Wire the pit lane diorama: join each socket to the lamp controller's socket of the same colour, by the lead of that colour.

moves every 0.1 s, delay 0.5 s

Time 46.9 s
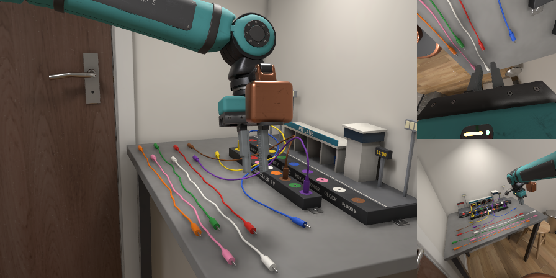C515 R520567419509591461598500521019

R499500499500500500500
hold
hold
R500502499496500499500
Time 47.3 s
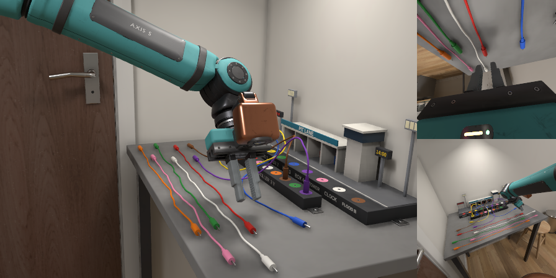C515 R518578419518580443595500530019

R500507497491500497500
R501516494483500495500
R501522492477501493500
R501524494478500493500
R501520497484500494500
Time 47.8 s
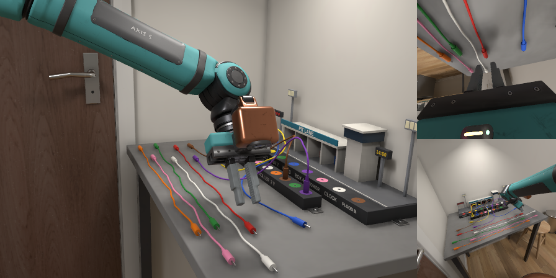C515 R518580419518580443595500530019

R500512499491500496500
R499505499496500499481
R499501500
R499500500500500500500
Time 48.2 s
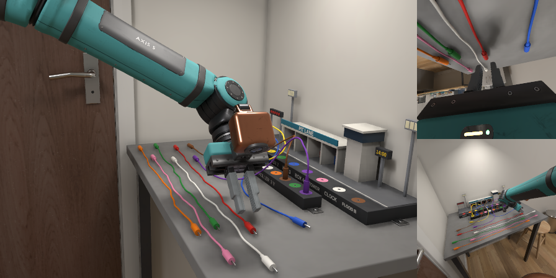C515 R519584417521569431595500530019

hold
hold
hold
hold
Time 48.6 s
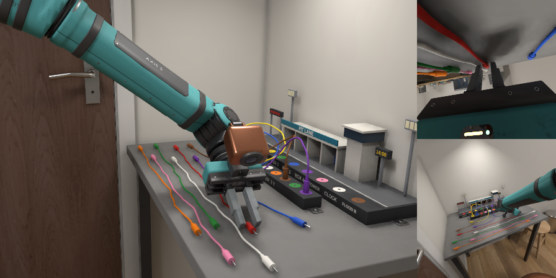C515 R519589416524557422596500530013

R499494501
R499486502
R499471503502500501500
R498456504505500501500
R497442506511501503500
R497433509518502505500
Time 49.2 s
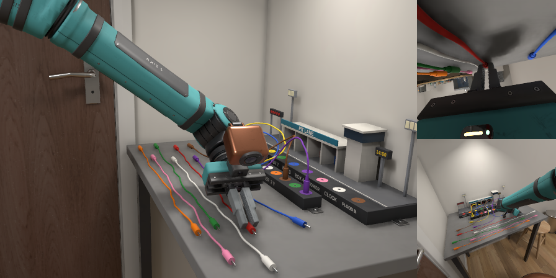C515 R519589416524557421596500530010

R498430516525505507500
R499433526530509507500
R501444542533514507500
R504458556534517506500
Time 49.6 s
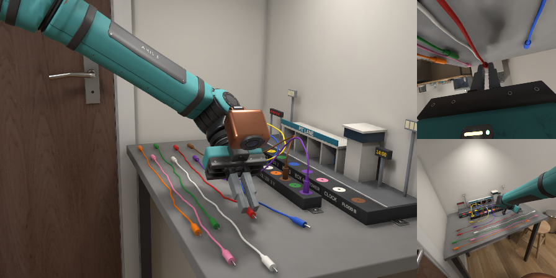C515 R519580418524560423596500530010

R506476567534518505500
R508490573535519503500
R508500576536519501500
R508504577536519499500
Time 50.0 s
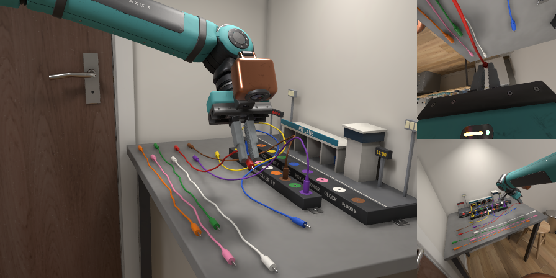C515 R518558424514580442597499523010

R508506578536519497500
R508506579535519496500
R509507579534519494500
R509507578530518493500
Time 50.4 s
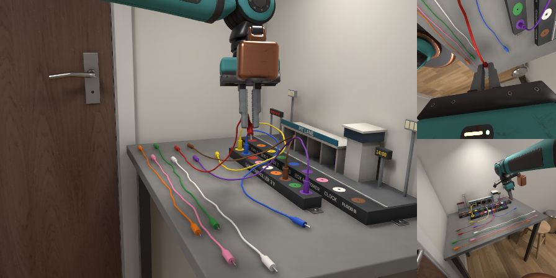C515 R520550445501597474600499503010

R509506572523515494500
R507505564516510496500
R506504549509506497500
R504503534
